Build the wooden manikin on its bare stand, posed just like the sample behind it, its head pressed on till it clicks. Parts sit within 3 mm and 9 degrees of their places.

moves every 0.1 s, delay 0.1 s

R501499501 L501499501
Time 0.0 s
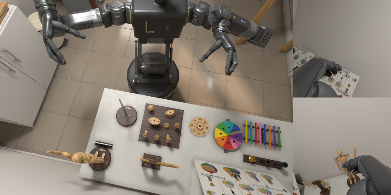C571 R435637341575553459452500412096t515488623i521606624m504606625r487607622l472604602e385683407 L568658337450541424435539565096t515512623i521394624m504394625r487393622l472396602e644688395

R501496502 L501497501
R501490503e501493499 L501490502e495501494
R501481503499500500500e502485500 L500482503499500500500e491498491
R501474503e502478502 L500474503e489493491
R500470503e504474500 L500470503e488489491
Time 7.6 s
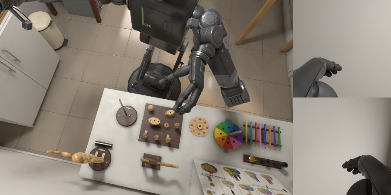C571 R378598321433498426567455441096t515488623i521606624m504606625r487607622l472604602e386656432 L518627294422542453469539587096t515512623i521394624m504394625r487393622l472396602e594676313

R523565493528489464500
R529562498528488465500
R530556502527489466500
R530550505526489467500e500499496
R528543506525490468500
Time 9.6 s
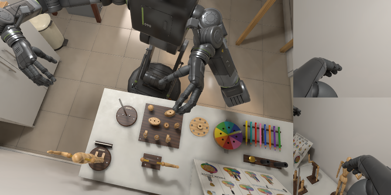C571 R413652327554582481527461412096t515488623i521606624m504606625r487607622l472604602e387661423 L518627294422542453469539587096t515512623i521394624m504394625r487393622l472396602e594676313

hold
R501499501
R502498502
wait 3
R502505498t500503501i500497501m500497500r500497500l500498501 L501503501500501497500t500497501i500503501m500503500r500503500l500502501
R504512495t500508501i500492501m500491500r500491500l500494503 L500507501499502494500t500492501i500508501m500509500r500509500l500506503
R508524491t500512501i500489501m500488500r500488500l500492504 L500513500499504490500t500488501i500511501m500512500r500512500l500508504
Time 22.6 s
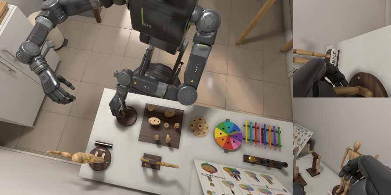C571 R421681315554582481527462412050t515514625i521579626m504580625r488580622l473582609e389673419 L466741310528588463580499560015t515469624i521439625m504438626r488444622l472442609e549704323

Lt500502500i500497500m500498500r500497500l500497500
Lt500503500i500497500m500497500r500497500l500497500
Lt500506500i500494500m500494500r500493500l500493500
Lt500506500i500494501m500493500r500487500l501490500
Li500494501m500495500r500490500l500491500
Lr500493500l500493500
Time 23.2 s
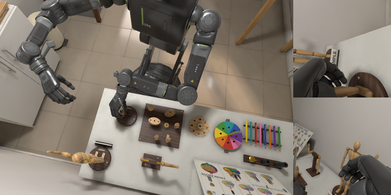C571 R421681315554582481527462412050t515514625i521579626m504580625r488580622l473582609e389673419 L466741310528588463580499560030t515476624i521432625m504430625r488433622l473432609e549704323

hold
hold
L501498501
L499492504
L496483507t500502500i500498500m500498500r500498500l500497500
L493473511t500503500i500497500m500497500r500497500e486488497
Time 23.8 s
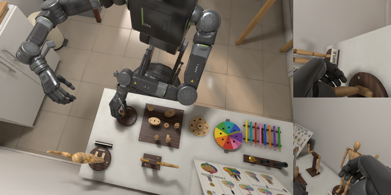C571 R421681315554582481527462412050t515514625i521579626m504580625r488580622l473582609e389673419 L466740311528588463580499560033t515477624i521430626m504429625r488429622l472427609e549704323

L494467514
L502466520500501500500r500499500
L514471527
L528483532499502499500
L538496532499503499500
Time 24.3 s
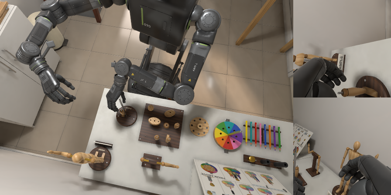C571 R420682315554582481527462412050t515514625i521579626m504580625r488580622l473582609e389673419 L466727319528589463581500559038t515480624i521427626m504426626r488426622l472424609e544699322

L545506513499503499500
L547508488499503500500e550501489
L544508465500502499500e558493487
L539506456500502499500e558489489
L534505452500502499500e555487494
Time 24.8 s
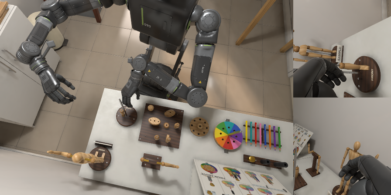C571 R421682315554582481527462412050t515514625i521579626m504580625r488580622l473582609e389673419 L485728320526588459584500555038t515480624i521427626m504426626r488426622l472424609e562701318

L533505453499502500500e553486497
L534505452499502500500
L535505452499502500500
L535505451500503500500
L533505453
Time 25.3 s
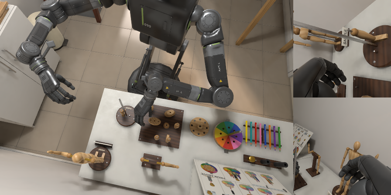C571 R421681315554582481527462412050t515514625i521579626m504580625r488580622l473582609e389673419 L499730299526587458585500552038t515480624i521427626m504426626r488426622l472424609e587694317

L531507456499502500500
L526511463499502500500
L517515476
L508516490
L502511499
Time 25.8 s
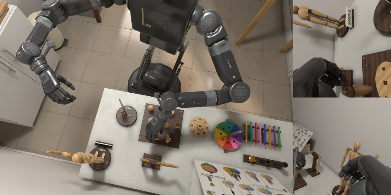C571 R421681315554582481527462412050t515514625i521579626m504580625r488580622l473582609e389673419 L514735277525587457587499549038t515480624i521427626m504426626r488426622l472424609e602690321

hold
hold
hold
L500504501
L500509501499500500500
L500512501e499503501
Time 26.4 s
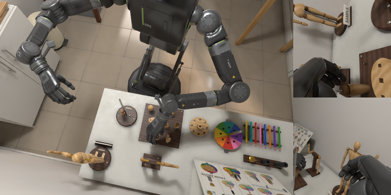C571 R421681315554582481527462412050t515514625i521579626m504580625r488580622l473582609e389673419 L514739277524587456587500548038t515480624i521427626m504426626r488426622l472424609e602691321

L500512501e499503501
L500511501e499503501
L500510502
L501505501
hold
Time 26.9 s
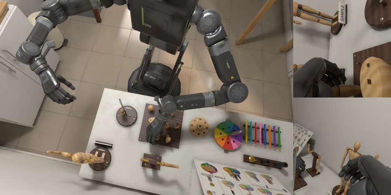C571 R421681315554582481527462412050t515514625i521579626m504580625r488580622l473582609e389673419 L514745277525586456587500549038t515480624i521427626m504426626r488426622l472424609e601693322

hold
Lt500497500i500504500m500503500r500503500l500502500
Lt500492500i500506500m500509500r500509500l500508500
Lt500489500i500506500m500511500r500511500l500511500
Lt500496500i500506500m500506500r500505500l500505500
Lt500496500i500506500m500504500r500504500l500504500
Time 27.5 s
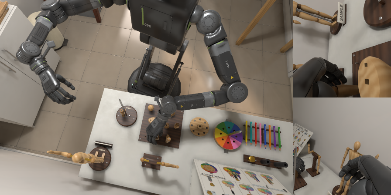C571 R421681315554582481527462412050t515514625i521579626m504580625r488580622l473582609e389673419 L514745277525586456587500548026t515473624i521432626m504434626r487434622l472431609e601693322

Lt500499499i500502499m500502499r500504500l500505500
Lt500496499i500501499r500505500
Lt500494499i500502499m500503499
L500498501t500495499r500503500l501503500
L500495501
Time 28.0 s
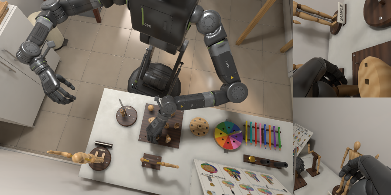C571 R421681315554582481527462412050t515514625i521579626m504580625r488580622l473582609e389673419 L514745277525586456587500548021t515472624i521435625m503436626r488440622l472438609e601693322

L500491501
L501489500
L501490500
L501493500t500495499m501503499
hold
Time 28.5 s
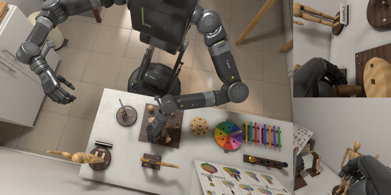C571 R421681315554582481527462412050t515514625i521579626m504580625r488580622l473582609e389673419 L514742277524586456587500548020t515471624i521436625m503436626r488442622l473440609e602692322

hold
hold
L501491501
L499482503
L494472512t500494499
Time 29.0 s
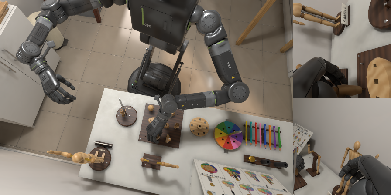C571 R421681315554582481527462412050t515514625i521579626m504580625r488580622l473582609e389673419 L514740277524586456587500548021t515471624i522436625m504436626r488442622l473440609e602692321

L487470524
L479473538501500500500
L474480545e473504490
L472484550501500500500
L472485551
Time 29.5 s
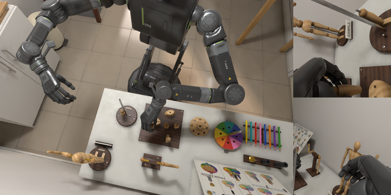C571 R421681315554582481527462412050t515514625i521579626m504580625r488580622l473582609e389673419 L506728292524587457587500548020t515471624i522436625m504436626r488442622l473440609e596691318

L472485551501500500500
L472486550
L470486548
L467485547501500500500e440505500
L461485540e437500503
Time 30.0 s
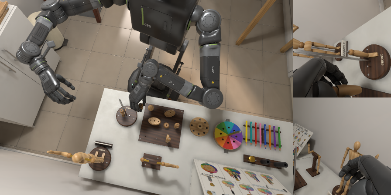C571 R421681315554582481527462412050t515514625i521579626m504580625r488580622l473582609e389673419 L491722316524587457587500548020t515471624i522436625m504436626r488442622l473440609e574696316

L456485532e436497506
L450485520501500500500e440486505
L450484506e450469499
L462482483501500500500e473461492
L477484466e494469490
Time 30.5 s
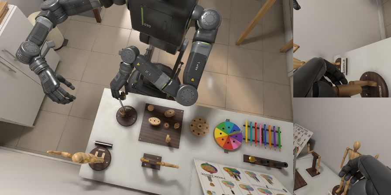C571 R420681315554582481527462412050t515514625i521579626m504580625r488580622l473582609e389673419 L468715326525588459587499549020t515471624i522436625m504436626r488442622l473440609e545691317

L493491461501500501500
L503498467
L507506479
L506508490
L503507497
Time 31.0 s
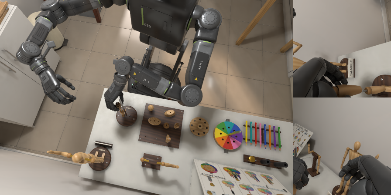C571 R421681315553582481527462412050t515514625i521579626m504580625r488580622l473582609e389673419 L466713311524588460587498549020t515471624i522436625m504436626r488442622l473440609e547683313

hold
hold
hold
Lm500504499
L503500500
L505502498
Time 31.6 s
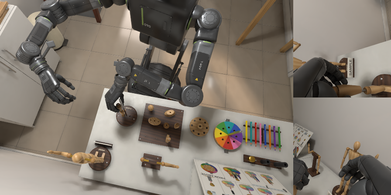C571 R421681315554582481527462412050t515514625i521579626m504580625r488580622l473582609e389673419 L466715311524588459587498549020t515471624i522436625m504436626r488442622l473440609e548684313

L505503498
L504503498
L502502500
L501502501
L501502501
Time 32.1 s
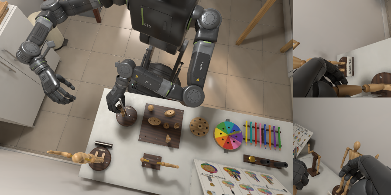C571 R421681315554582481527462412050t515514625i521579626m504580625r488580622l473582609e389673419 L467716310524588459587498549020t515471624i522436625m504436626r488442622l473440609e550685313

L501502501
L502502500
L501502500
L501502500
hold
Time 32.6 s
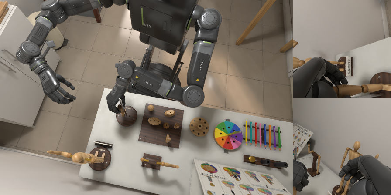C571 R421681315554582481527462412050t515514625i521579626m504580625r488580622l473582609e389673419 L467718310524588459587498549020t515471624i522436625m504436626r488442622l473440609e550686314

hold
hold
L501502501
L501505501500500499500t500496499
L501505501t500499500i500501500m500501500
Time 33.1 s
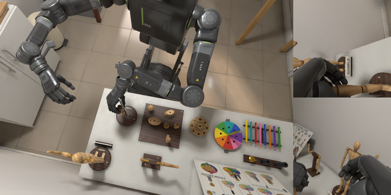C571 R421681315554582481527462412050t515514625i521579626m504580625r488580622l473582609e389673419 L467719310524588459587498549020t515471624i522436625m504436626r488442622l473440609e550686314

Lt500501500i500499500m500499500r500499500
Lt500501500i500498500m500498500r500498500l500498500
Lt500502500i500497500m500498500r500497500l500497500
Lt500502500i500497500m500497500r500497500l500496500
Lt500505500i500495500m500494500r500493500l500493500
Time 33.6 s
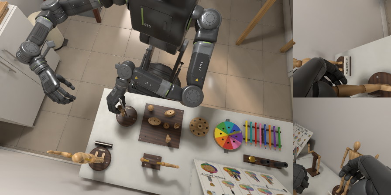C571 R421681315554582481527462412050t515514625i521579626m504580625r488580622l473582609e389673419 L467720310525588459587497549025t515473625i522433625m504434626r488440622l473438609e550687314

Lt500507500i500494500m500493499r500490500l500487500
Lt500505500r500490500l500488500
Lr500492500
hold
hold
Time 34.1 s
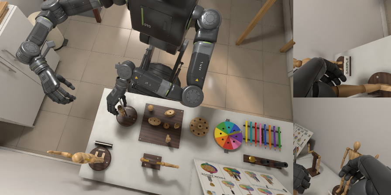C571 R421681315554582481527462412050t515514625i521579626m504580625r488580622l473582609e389673419 L467720310525588459587497549038t515479625i522427625m504427625r487427622l473424610e550687314

L501498501i499500500
L499491504
L497483509t500498500i500502500m500503500r500502500l500501500
L495476518501499502500t500494500i500502500m500501500l500503500
L496476527503498503500t500498500m500502500r500502500l500501500
L505485536506495506500i500501500l500502500e491492500
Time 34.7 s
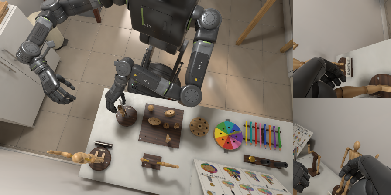C571 R421681315554582481527462412050t515514625i521579626m504580625r488580622l473582609e389673419 L466715313525588460587498549034t515478625i521428625m504428625r487428622l473425610e547685314

L518496538509492509500e505490495
L537504524511491511500e531494490
L550506504511491511500e554504490
L557507484511491511500e573510493
L557508473511490511500e582510500
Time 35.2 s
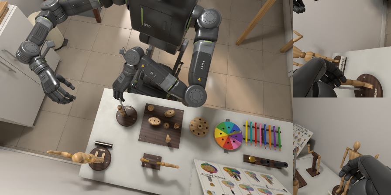C571 R421681316554582481527462412050t515514625i521579626m504580625r488580622l473582609e389673419 L476713326515596475581503558033t515477625i521429625m504429625r487428622l473427610e555683312

L552508464511491510500e582509508
L547507459511491510500e578507515
L544507454511491510500
L542506453510491510500
L542506452510492510500
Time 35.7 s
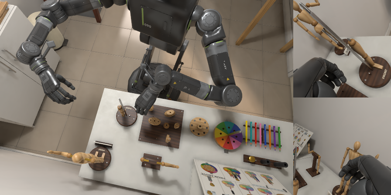C571 R421682315554582481527462412050t515514625i521579626m504580625r488580622l473582609e389673419 L499717310500600494571504571033t515477625i521429625m504429625r487428622l473427610e593687316

L542507453510492511500
L542507452510491511500
L542507452509491511500
L540508455510491511500
L537511458510491511500
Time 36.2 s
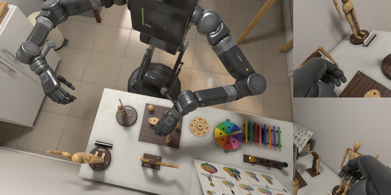C571 R421681315554582481527462412050t515514625i521579626m504580625r488580622l473582609e389673419 L518721287482598510559503581033t515477625i521429625m504429625r487428622l473427610e617682327

L529520467507493508500
L520529478e504502505
L510530490501499501500
L503524497
L500513501
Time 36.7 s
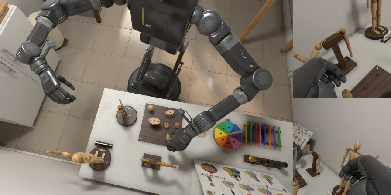C571 R421681315553582481527462412050t515514625i521579626m504580625r488580622l473582609e389673419 L531731273470594518552500586033t515477625i521429625m504429625r487428622l473427610e622682331

L500505502
hold
hold
hold
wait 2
L499498501
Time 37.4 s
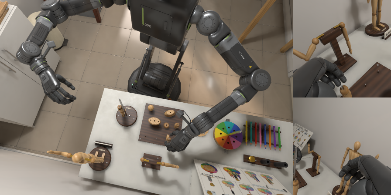C571 R421681315553582481527462412050t515514625i521579626m504580625r488580622l473582609e389673419 L531735273470594518551500586033t515477625i521429625m504429625r487428622l473427610e621683331

hold
hold
hold
L500505501
L500510502
L500514502
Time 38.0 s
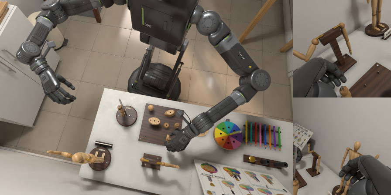C571 R421681315553582481527462412050t515514625i521579626m504580625r488580622l473582609e389673419 L530735273470594518551500586033t515477625i521429625m504429625r487428622l473427610e621683331

L500513501499500500500
L501512501
L501510501
L501505501
L500502501
